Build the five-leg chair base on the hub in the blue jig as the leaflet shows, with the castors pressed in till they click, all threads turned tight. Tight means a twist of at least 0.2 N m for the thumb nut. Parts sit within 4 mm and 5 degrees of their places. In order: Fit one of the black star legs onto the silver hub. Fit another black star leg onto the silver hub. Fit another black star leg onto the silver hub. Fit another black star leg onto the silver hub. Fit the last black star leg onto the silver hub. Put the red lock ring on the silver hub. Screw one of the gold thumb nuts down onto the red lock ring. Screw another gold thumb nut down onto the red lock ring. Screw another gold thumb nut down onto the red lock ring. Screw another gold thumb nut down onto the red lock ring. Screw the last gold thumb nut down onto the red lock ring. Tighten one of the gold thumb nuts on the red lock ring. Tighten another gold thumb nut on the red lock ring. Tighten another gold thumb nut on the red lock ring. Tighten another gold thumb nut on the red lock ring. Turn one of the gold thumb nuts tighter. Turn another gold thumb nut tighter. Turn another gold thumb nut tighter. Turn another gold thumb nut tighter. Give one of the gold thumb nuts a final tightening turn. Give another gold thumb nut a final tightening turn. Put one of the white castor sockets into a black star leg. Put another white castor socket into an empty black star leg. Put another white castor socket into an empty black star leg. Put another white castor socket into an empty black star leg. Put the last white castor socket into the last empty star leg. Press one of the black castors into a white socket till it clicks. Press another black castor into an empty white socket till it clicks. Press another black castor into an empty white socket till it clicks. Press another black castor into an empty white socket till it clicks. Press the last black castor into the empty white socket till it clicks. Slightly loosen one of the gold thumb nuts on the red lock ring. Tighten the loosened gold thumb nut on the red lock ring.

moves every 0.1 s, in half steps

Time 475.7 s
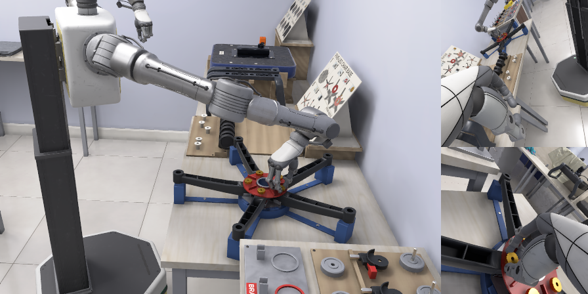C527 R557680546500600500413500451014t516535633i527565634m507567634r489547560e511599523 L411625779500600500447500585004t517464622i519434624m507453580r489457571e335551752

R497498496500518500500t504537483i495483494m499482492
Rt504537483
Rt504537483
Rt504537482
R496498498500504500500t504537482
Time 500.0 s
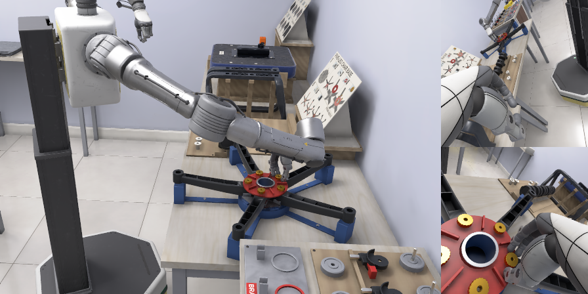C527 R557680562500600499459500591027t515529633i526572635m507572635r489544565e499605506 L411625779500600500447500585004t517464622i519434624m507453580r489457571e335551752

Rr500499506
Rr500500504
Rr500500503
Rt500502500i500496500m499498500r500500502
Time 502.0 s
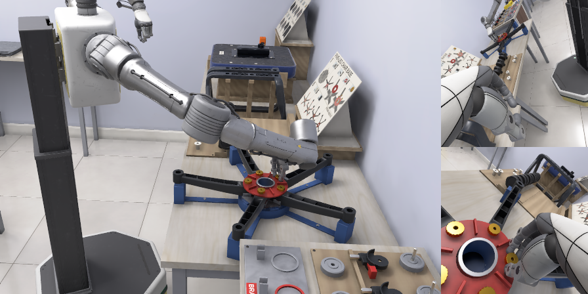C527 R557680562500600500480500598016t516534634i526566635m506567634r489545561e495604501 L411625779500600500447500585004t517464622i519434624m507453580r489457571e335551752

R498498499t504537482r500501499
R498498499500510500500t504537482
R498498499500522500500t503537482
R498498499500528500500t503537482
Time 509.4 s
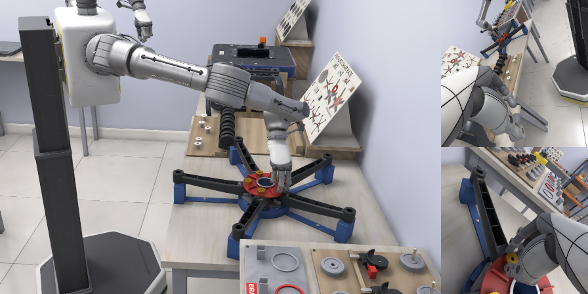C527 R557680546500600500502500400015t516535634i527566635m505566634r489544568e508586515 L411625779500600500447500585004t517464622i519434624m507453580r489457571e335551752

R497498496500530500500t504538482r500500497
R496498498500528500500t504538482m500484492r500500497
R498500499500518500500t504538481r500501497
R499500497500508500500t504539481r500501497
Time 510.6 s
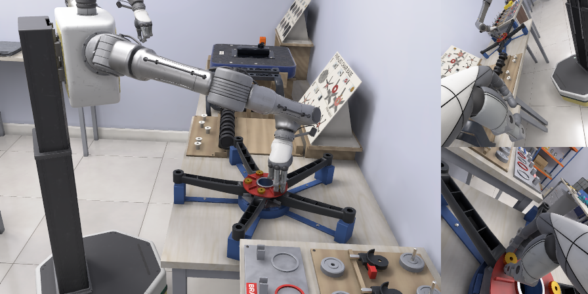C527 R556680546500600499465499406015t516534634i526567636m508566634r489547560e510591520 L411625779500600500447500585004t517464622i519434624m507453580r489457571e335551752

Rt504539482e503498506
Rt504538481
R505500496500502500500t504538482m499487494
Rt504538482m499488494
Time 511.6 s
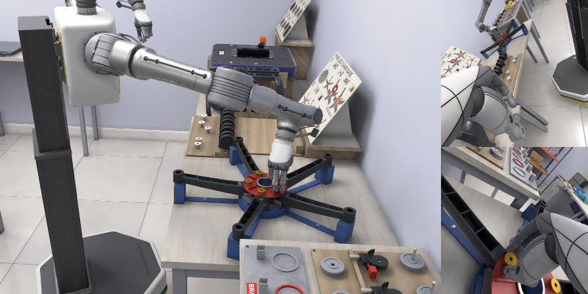C527 R556680546500600500462500408019t515531634i527568636m507565634r489547560e510590520 L411625779500600500447500585004t517464622i519434624m507453580r489457571e335551752

Rt500501500i500501500
Rt500499500i500504500m501503500
Rt499496499i500506500m501506500r500499503
Ri499505499m500507500r500497506
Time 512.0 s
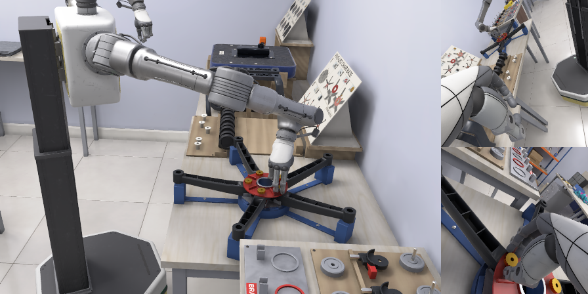C527 R557680546500600500461500408026t515529634i527572636m508570634r489546562e510590520 L411625779500600500447500585004t517464622i519434624m507453580r489457571e335551752

Ri499502500r500497507
Rt500500501i499500500m499501501r500498507
Rt500501501i500499500r500499505
Rt500507499i499496499m500498500
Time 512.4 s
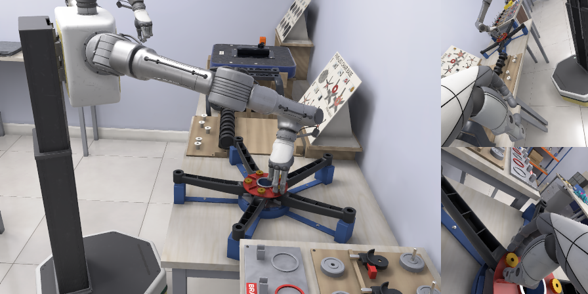C527 R557680546500600500461500408028t515528634i526573635m507573635r489543570e510590520 L411625779500600500447500585004t517464622i519434624m507453580r489457571e335551752

Rt500501500i500499500m500499500r500500502
hold
R499494497t499495500i500504500m500502500
R497476496t499492500i500506500m500506500
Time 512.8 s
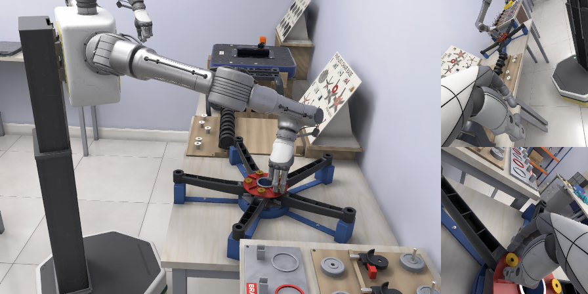C527 R557679546500600500461500408029t515528634i525573635m507573635r489543571e510590520 L411625779500600500447500585004t517464622i519434624m507453580r489457571e335551752

R496456495500504500500t498490500i500509500m500509500
R487438479500516500500t498490500i500510500m500510500
R473432458500528500500t499494500
R460450437502544501500
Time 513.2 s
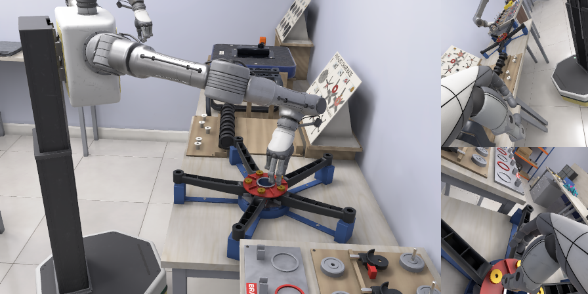C527 R553667540501600500448500415050t513518634i525584635m507584635r489543571e507584514 L411625779500600500447500585004t517464622i519434624m507453580r489457571e335551752

R450476420502558501500
R446494411502562501500
R446498411499562502500
R445500413499564502500
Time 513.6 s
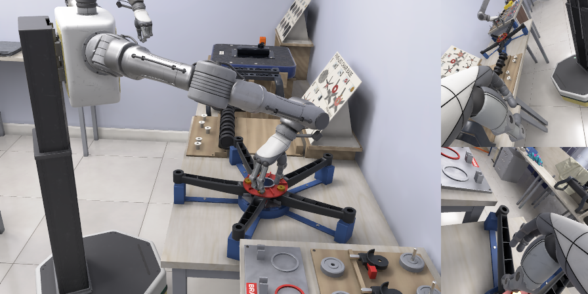C527 R542665522501600499416500446051t513517634i525584635m507584635r489543571e498581501 L411625779500600500447500585004t517464622i519434624m507453580r489457571e335551752

R445500413502564501500
R444500412502564501500
R444498412500562500500
R445498413500562500500
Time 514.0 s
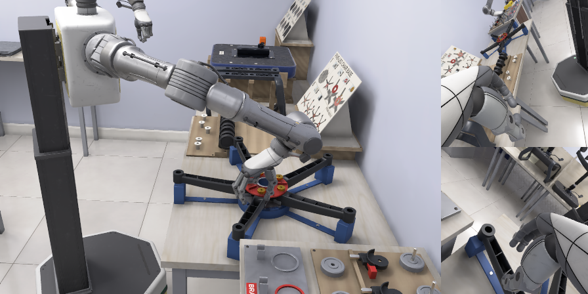C527 R532665506501600499401500485051t513517634i525584635m507584635r489543571e486578490 L411625779500600500447500585004t517464622i519434624m507453580r489457571e335551752

R448500416502560501500
R452500426502554501500
R459500438500544500500
R471502457500532500500
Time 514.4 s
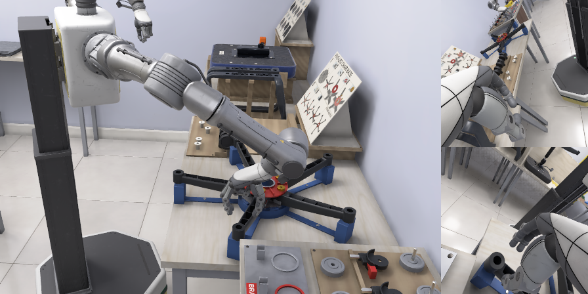C527 R521665489500600499404500528051t513517634i525584635m507584635r489543571e476574483 L411625779500600500447500585004t517464622i519434624m507453580r489457571e336551752

R483506472500520500500
R492506486
R496500495500502500500
hold
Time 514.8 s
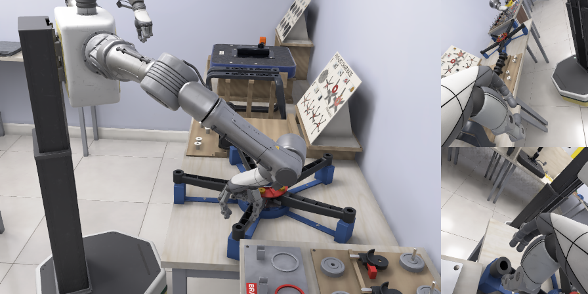C527 R520666486500600500406500534051t513517634i525584635m507584635r489543571e474573482 L411625779500600500447500585004t517464622i519434624m507453580r489457571e336551752

R497498501
hold
hold
R497500501
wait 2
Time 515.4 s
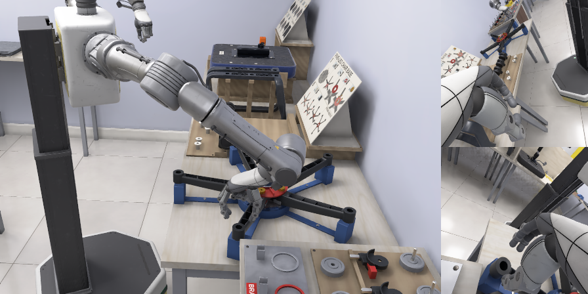C527 R520667487500600500406500534051t513517634i525584635m507584635r489543571e474573482 L411625779500600500447500585004t517464622i519434624m507453580r489457571e336551752

R497498501
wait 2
R498514499
R497528501
R499536502
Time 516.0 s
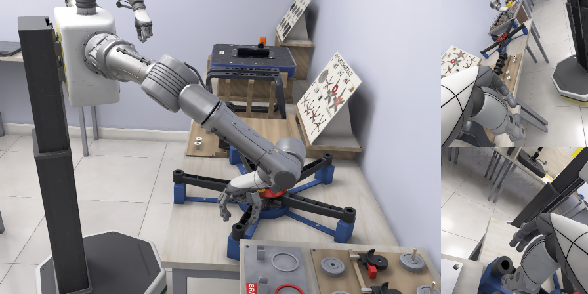C527 R520670487500600500406500534051t513517634i525584635m507584635r489543571e475575482 L411625779500600500447500585004t517464622i519434624m507453580r489457571e336551752

R499536502501500498500
R497532501
R497526501
hold
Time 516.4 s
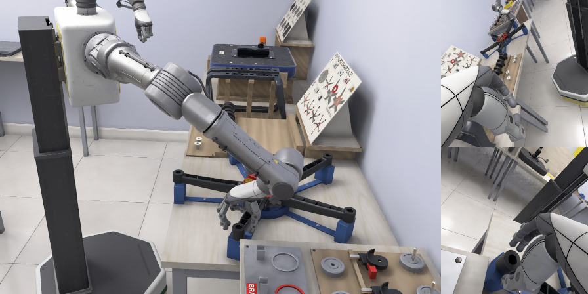C527 R520677487500600500406500534051t513517634i525584635m507584635r489543571e477580483 L411625779500600500447500585004t517464622i519434624m507453580r489457571e336551752

R498502499
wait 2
Rt501504500i500497500m500497500
Rt501506500i500495500m500495500
hold
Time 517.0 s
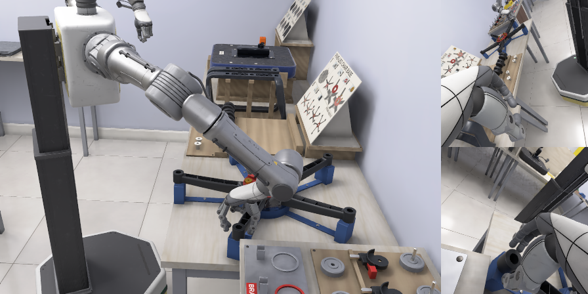C527 R520677487500600500406500534048t513519634i525583635m507583635r489543571e477580483 L411625779500600500447500585004t517464622i519434624m507453580r489457571e336551752

Rt501504500i500495500m500496500
Rt501503500i500495500m500496500
Rt501503500m500496500
Rt501503500i500496500m500496500
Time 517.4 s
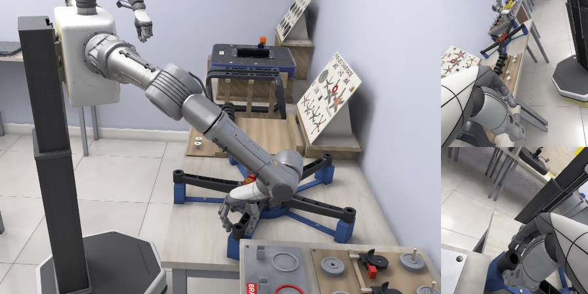C527 R520677487500600500406500534035t514525634i525576635m507577635r489543571e477580483 L411625779500600500447500585004t517464622i519434624m507453580r489457571e336551752

Rt501503500i500496500m500496500
Rt500499500i500496500m500496500
Ri500496500m500496500
Ri501500500m500496500
Rt500501500i500499500m500501500
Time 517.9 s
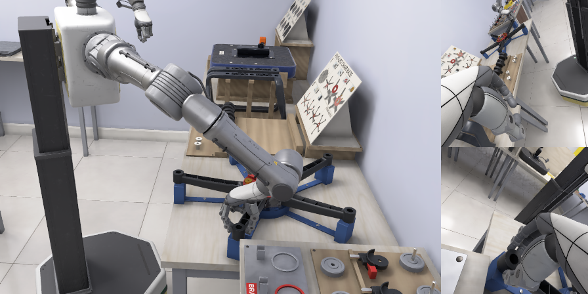C527 R520677487500600500406500534031t514524634i526572635m507571635r489543571e477580483 L411625779500600500447500585004t517464622i519434624m507453580r489457571e336551752

Rt501516497i499493498m500494498r500500499
Rt503528492i498487496m499488495r500500497
Rt502524493m499489496
Rt502527491i498486496m499488495r500500497
Rt503530489i498484495m500486494r500500497
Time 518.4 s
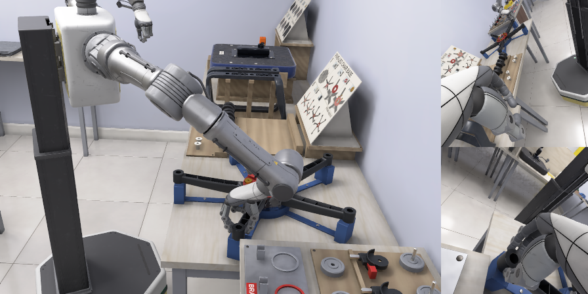C527 R520677487500600500406500533026t515528634i526571635m506571635r489543568e477580483 L411625779500600500447500585004t517464622i519434624m507453580r489457571e336551752

Rt503534487i497482494m500484493r500500497
Rt504537485i497481493m500483492r500500497
R498498499t503537485r500501497
R501498498t503536485r500501497
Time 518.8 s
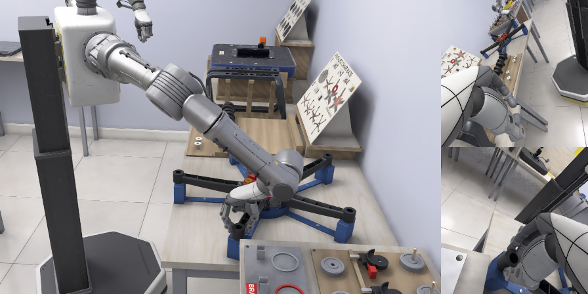C527 R520677487500600500406500533026t515529634i526571635m507571635r489544564e477580483 L411625779500600500447500585004t517464622i519434624m507453580r489457571e336551752

R504498497t503536485i497480493r500501497
Rt503536485
Rt503535485m498482492r500501498
Rt503535486
Rt503535486r500502499
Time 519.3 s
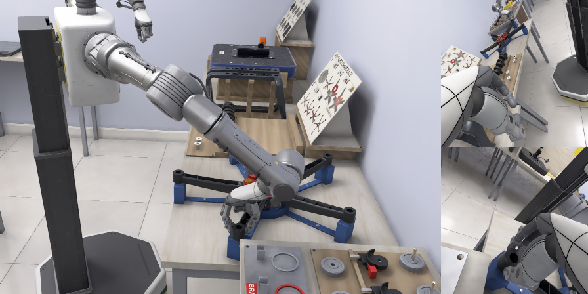C527 R520677487500600500406500533025t515529634i526571635m506571635r489546560e477580483 L411625779500600500447500585004t517464622i519434624m507453580r489457571e336551752

R501498498t503535486
R504498497t503535485
R506498497t503535486e508496507
Rt503535486e509500505
Rt502535486
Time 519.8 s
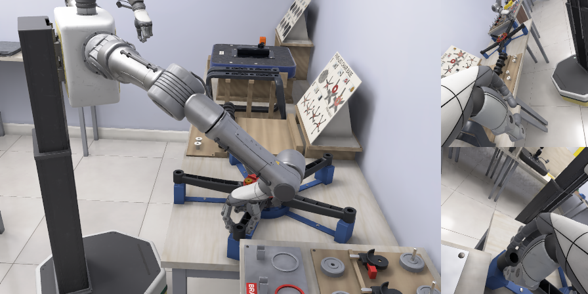C527 R521677487500600500406500533025t515530633i526572635m506571635r489547560e478580484 L411625779500600500447500585004t517464622i519434624m507453580r489457571e336551752

Rt502535486
Rt502535486
Rt502535486
R505498496t502535486
R506498497t502535486
Rt502534486
Rt502534486
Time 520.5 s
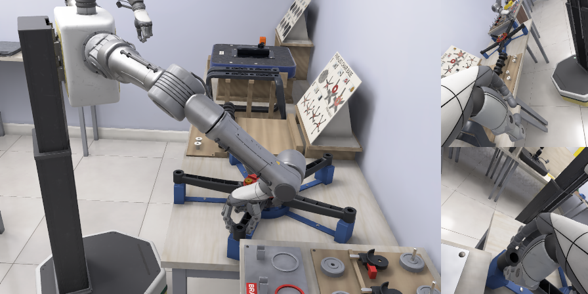C527 R521677487500600500406500533025t515530633i526572635m506571635r489547560e478581484 L411625779500600500447500585004t517464622i519434624m507453580r489457571e336551752

Rt502534486
Rt501534486
Rt501534486
R506498497t501534486
R507498495t501534486i497478492
Rt501534486
Rt501534486i496478492
Rt501534486
Rt501533486
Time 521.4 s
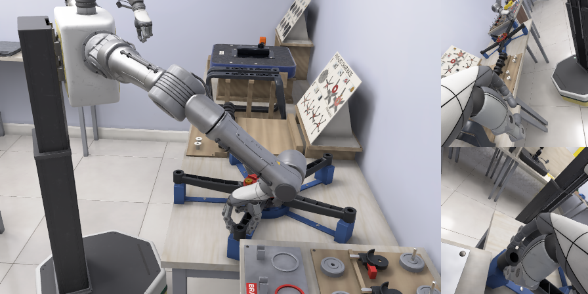C527 R521677486499600500406499533025t515530633i526572635m506572635r489547560e479581484 L411625779500600500447500585004t517464622i519434624m507453580r489457571e336551752

Rt500518495i498488497m500490497
Rt500501500i501500500m500499500
R505496496t500499500i501500500m500500499
R504494497i501500500m500500499
R502484496t500499499
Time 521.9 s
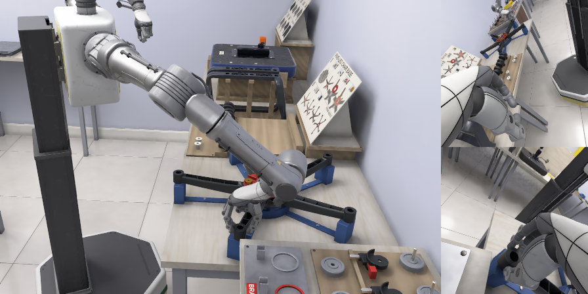C527 R522677486500600500406500533030t515530633i527576636m506576636r489547560e478581484 L411625779500600500447500585004t517464622i519434624m507453580r489457571e336551752

R501466498t500499500
R506454515501494498500t500499500i499497499
R514454542501484498500m500495499
R521468569500474500500t500499500m500498500r500499503
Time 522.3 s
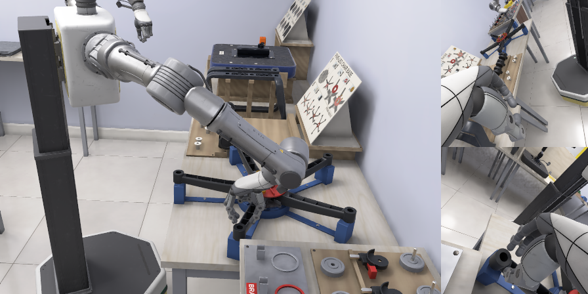C527 R524669490501600500404501528029t515529633i527574635m506573635r489547560e478576484 L411625779500600500447500585004t517464622i519434624m507453580r489457571e336551752

R527484588499468502500t500499501i499500500m501500501r500499505
R530496594499466502500r500499506
R531498597500464500500r500499506
R531498597502464501500r500499505
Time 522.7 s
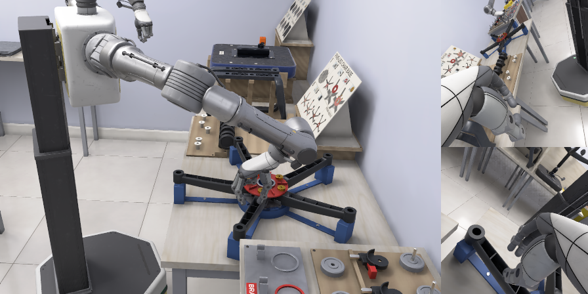C527 R530667510500600500400500503030t515527634i526574635m507573636r489545567e486579490 L411625779500600500447500585004t517464622i519434624m507453580r489457571e336551752

R530498594502464501500r500498504
R529498596500464500500
R529498593500466500500r500499502e554516555
R526504585500470500500
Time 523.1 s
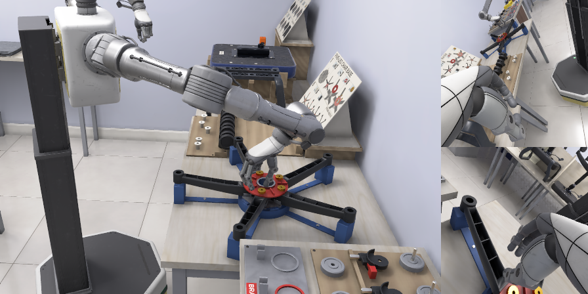C527 R536667528500600500402500480030t515527634i526574635m507573636r489544571e497583500 L411625779500600500447500585004t517464622i519434624m507453580r489457571e335551752

R521510569500474500500
R513520543501482498500
R504528518
R499532502
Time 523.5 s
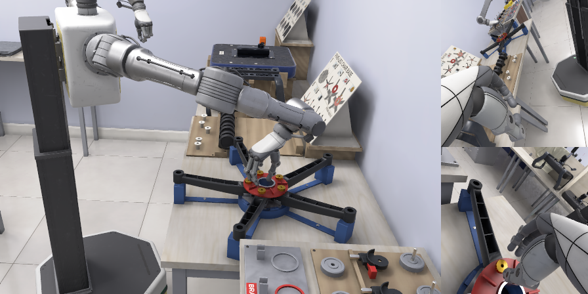C527 R540671541500600500407500464030t515527634i526574635m507573636r489543572e503587507 L411625779500600500447500585004t517464622i519434624m507453580r489457571e335551752

R499534497500500500500
R499532497
R498528499
R498520499
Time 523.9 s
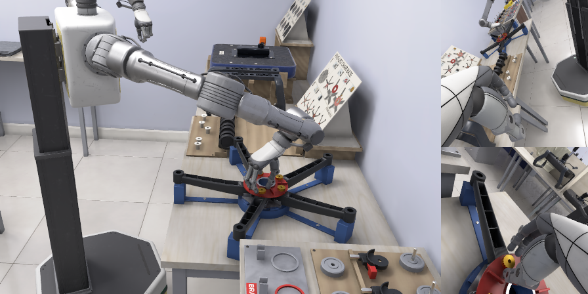C527 R540679541500600500407500464030t515527634i526574635m507573636r489543572e504591509 L411625779500600500447500585004t517464622i519434624m507453580r489457571e335551752

hold
R498500499
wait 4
R499498497
hold
hold
hold
Rt500503500i500497500m500496500
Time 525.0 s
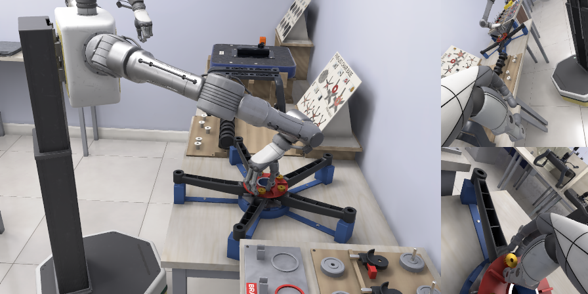C527 R540680541500600500407500464029t515528634i526574635m507573636r489543572e504592509 L411625779500600500447500585004t517464622i519434624m507453580r489457571e335551752

R501496498t501506500i500493500m500492500
Rt501509500i500490500m500490500
R498500499t501509500i500495500m500494499
Rt500498500i499497500m500499499
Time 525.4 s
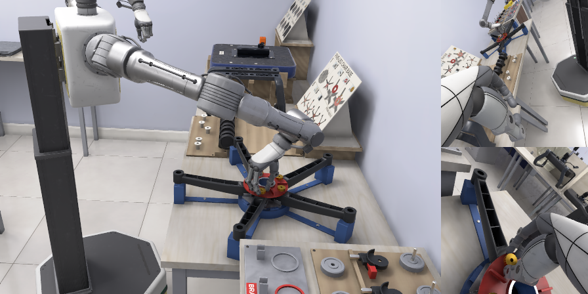C527 R541679541500600500407500464018t515532635i526567636m507568637r489543572e504592509 L411625779500600500447500585004t517464622i519434624m507453580r489457571e335551752

Rt501514495i498493497m499491495r500500498
Rt503529488i497486495m499484493r500500497
R500500500500502500500t504532487i498486494m499483492r500500497
R498498499500512500500t503528489i498487495m500486494r500500497
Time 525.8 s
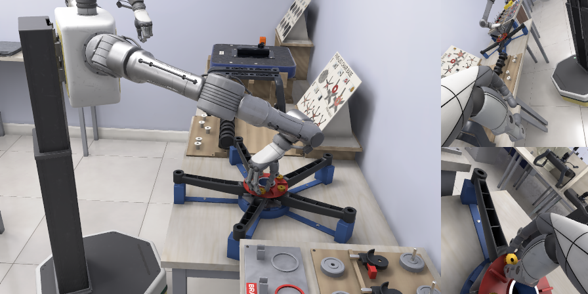C527 R541680541500600500407500464015t516534634i526566635m506566635r489543569e504592510 L411625779500600500447500585004t517464622i519434624m507453580r489457571e335551752

R498498499500524500500t503527490r500500497
R498498499500530500500t502527490r500500497
R499498497501528498500t503529488i497487495m499485493r500500497
R499500497501518498500t503533486i496485494m498483492r500501497
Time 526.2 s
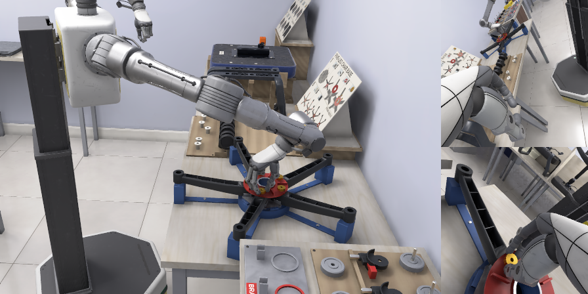C527 R541680541500600500402500482016t516534634i527565635m508566635r489544565e503593508 L411625779500600500447500585004t517464622i519434624m507453580r489457571e335551752

Rt504536483i496483493m498481491r500501497
R498498499t504538482m498480490r500501497
Rt504538482i496482493
R498498499500504500500t504537482r500501498
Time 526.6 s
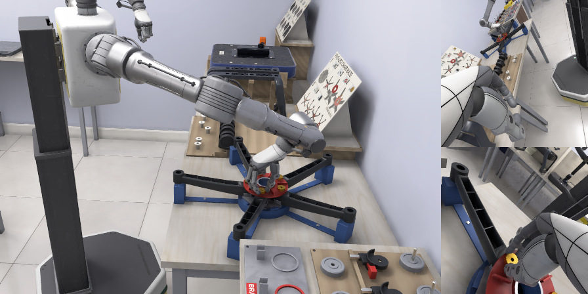C527 R541680541500600500401500485014t516535634i527565635m505565635r489545562e502593508 L411625779500600500447500585004t517464622i519434624m507453580r489457571e335551752

R498498499500514500500t504537482m500482491
R498498499500526500500t504537482r499502499
R496498498500532500500t504537482
R496498498500530500500t504537482i496481492
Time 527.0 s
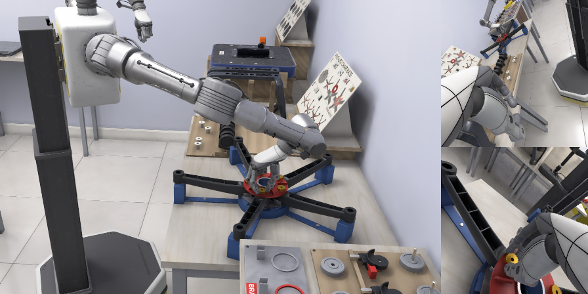C527 R541680541500600500400500500014t516535634i526565635m505565635r489547560e501594507 L411625779500600500447500585004t517464622i519434624m507453580r489457571e335551752

R498498499501520498500t504537482
Rt504537482
Rt503537482
Rt503537482
R498498499500504500500t503537482
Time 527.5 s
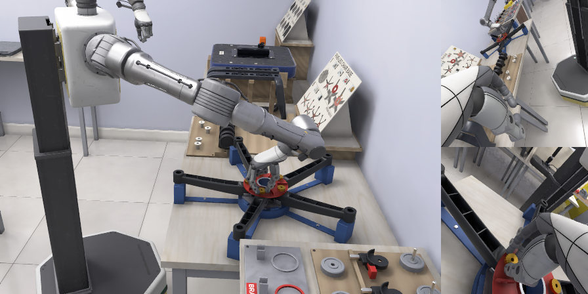C527 R541680541500600500400500507014t516535634i526565635m505566635r488547560e501594506 L411625779500600500447500585004t517464622i519434624m507453580r489457571e335551752

R497498501500514500500t503537482
R497498501500526500500t503537482
R498498499500532500500t503537482
R496498498501532498500t503537482
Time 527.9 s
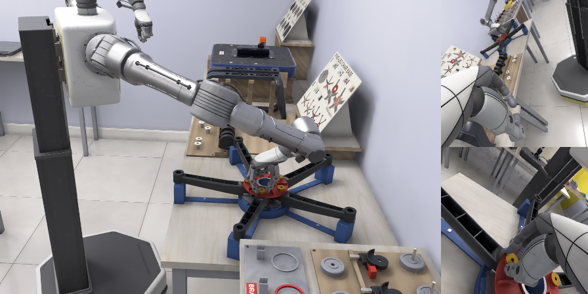C527 R541680541500600500402500522015t516535634i526565635m506566635r488547560e499595504 L411625779500600500447500585004t517464622i519434624m507453580r489457571e335551752

R496498498501520498500t503537482
Rt503537482
R497498501502504501500t503537482
Rt503537482
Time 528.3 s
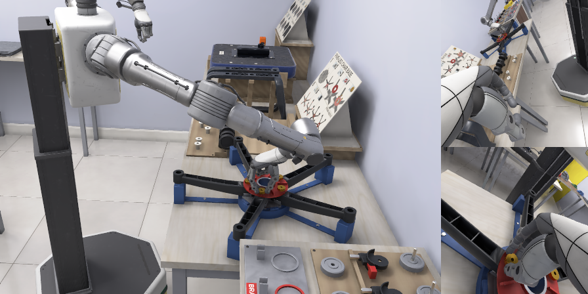C527 R541680541500600500404500529015t516534634i526565635m506566635r488547560e498595503 L411625779500600500447500585004t517464622i519434624m507453580r489457571e335551752

Rt503538482
R497498501500504500500t503538482
R497498501500516500500t502538482
R497498501500528500500t502538482
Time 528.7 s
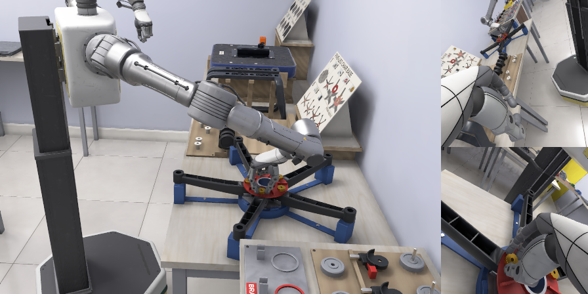C527 R541680541500600500406500533015t516534634i526565635m506566635r488547560e498595503 L411625779500600500447500585004t517464622i519434624m507453580r489457571e335551752

R498498499501532498500t502538482
R498498499501530498500t502538482m500482492
R496498498500520500500t502538482i496480492
R497500496500510500500t502538482m500483492
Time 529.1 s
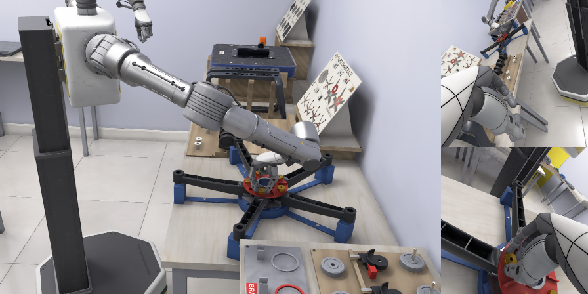C527 R541680541500600500413500549015t516534634i526566635m506565635r488547560e496595500 L411625779500600500447500585004t517464622i519434624m507453580r489457571e335551752

Rt502538482
Rt502538482
Rt501529488i496485494m499487494
Rt500511497i498495498m499496498
Rt500499500i500501500m499500500
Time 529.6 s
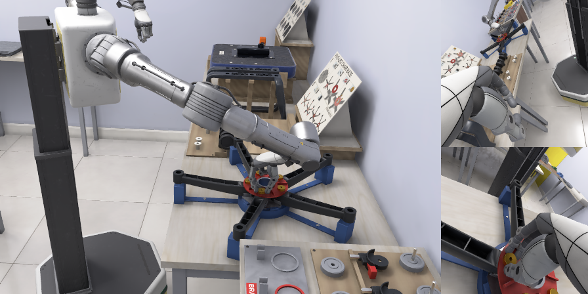C527 R541680541500600501414500550017t516533634i528566635m507566636r488547560e496595500 L411625779500600500447500585004t517464622i519434624m507453580r489457571e335551752

hold
Ri500501500m500501500
R497500496t500501500i500501500
Rt500499499i500503500m501502499
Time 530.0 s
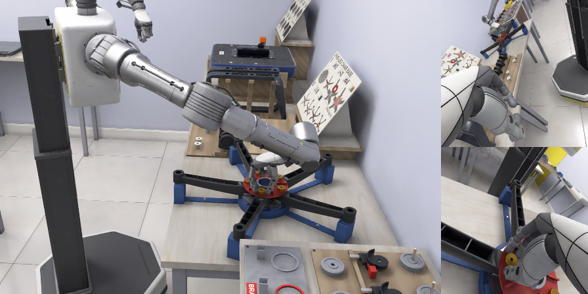C527 R541680541500600500414500551021t515531634i528568635m507568636r488547560e495595499 L411625779500600500447500585004t517464622i519434624m507453580r489457571e335551752

Rt499496499i500505500m500506499r500499503
Ri499504500r501497506
Rt500498500i498502500r501497507
Rt500501501r501498507
